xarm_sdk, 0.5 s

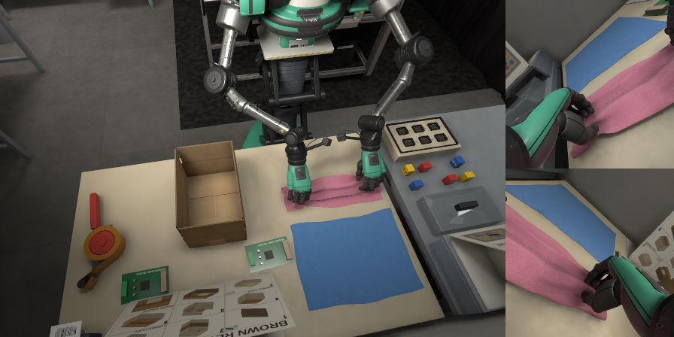R 589 -113 815, 2 0 -100, 100 0 2, 15, tips 16 34 123, 20 62 125, 4 64 124, -12 60 122, -28 62 109. L 581 112 816, 5 0 -100, -100 0 -5, 22, tips 15 -31 124, 20 -68 125, 4 -66 125, -12 -63 122, -27 -65 109. Base. Camera 983 -354 1711, -50 9 -86, 17 99 0
right.set_servo_cartesian([588.9, -112.5, 815.4, 178.6, 0.1, 90.2])
right.set_gripper_position(132)
right.move_thumb(15.6, 33.6, 123.3)
right.move_index(20.5, 62.4, 124.5)
right.move_middle(4.2, 64.5, 124.5)
right.move_ring(-12.3, 59.6, 121.9)
right.move_little(-27.9, 62.2, 108.9)
left.set_servo_cartesian([580.9, 112.0, 815.9, -177.2, 0.2, -90.2])
left.set_gripper_position(194)
left.move_thumb(15.4, -30.5, 123.7)
left.move_index(20.5, -68.4, 125.2)
left.move_middle(4.0, -66.4, 124.6)
left.move_ring(-12.3, -63.0, 121.6)
left.move_little(-27.1, -65.1, 109.3)
base.move(0.0, 0.0, 0.0)

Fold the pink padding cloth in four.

right.set_servo_cartesian([587.6, -113.4, 809.4, 179.1, 0.4, 90.2])
right.set_gripper_position(283)
right.move_thumb(15.0, 21.9, 124.5)
right.move_index(21.1, 72.0, 125.8)
right.move_middle(4.2, 72.8, 125.7)
right.move_ring(-12.4, 69.3, 121.9)
right.move_little(-27.9, 72.5, 110.0)
left.set_servo_cartesian([579.3, 112.8, 809.1, -177.9, 0.4, -90.2])
left.set_gripper_position(301)
left.move_thumb(15.4, -21.4, 124.8)
left.move_index(21.5, -73.0, 125.2)
left.move_middle(4.0, -72.9, 125.6)
left.move_ring(-12.3, -72.1, 121.6)
left.move_little(-27.6, -73.8, 109.3)
base.move(0.1, 0.0, 0.0)
